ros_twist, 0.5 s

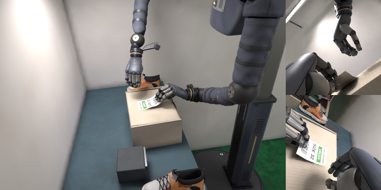R 474 -57 211, 3 0 -100, 23 97 1, 10, tips 15 34 124, 21 59 125, 4 60 125, -13 60 122, -27 62 109. L 382 19 167, 90 13 -42, -42 1 -91, 0, tips 15 -42 123, 21 -53 125, 4 -53 124, -13 -49 120, -28 -51 109. Base. Camera 440 870 718, 2 -85 -53, -100 3 -8

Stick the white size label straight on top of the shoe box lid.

right_twist: {linear: {x: -0.016, y: 0.120, z: -0.054}, angular: {x: 0.01, y: 0.03, z: 0.00}}
right_gripper: {position: 0.010}
right_thumb: {thumb_x: 0.000, thumb_y: 0.000, thumb_z: 0.000}
right_index: {index_x: 0.000, index_y: 0.000, index_z: 0.000}
right_middle: {middle_x: 0.000, middle_y: 0.000, middle_z: 0.000}
right_ring: {ring_x: 0.000, ring_y: 0.000, ring_z: 0.000}
right_little: {little_x: 0.000, little_y: 0.000, little_z: 0.000}
left_twist: {linear: {x: 0.000, y: 0.000, z: 0.000}, angular: {x: 0.00, y: 0.00, z: 0.00}}
left_gripper: {position: 0.000}
left_thumb: {thumb_x: 0.000, thumb_y: 0.000, thumb_z: 0.000}
left_index: {index_x: 0.000, index_y: 0.000, index_z: 0.000}
left_middle: {middle_x: 0.000, middle_y: 0.000, middle_z: 0.000}
left_ring: {ring_x: 0.000, ring_y: 0.000, ring_z: 0.000}
left_little: {little_x: 0.000, little_y: 0.000, little_z: 0.000}
cmd_vel: {linear: {x: 0.000, y: 0.000}, angular: {z: 0.000}}
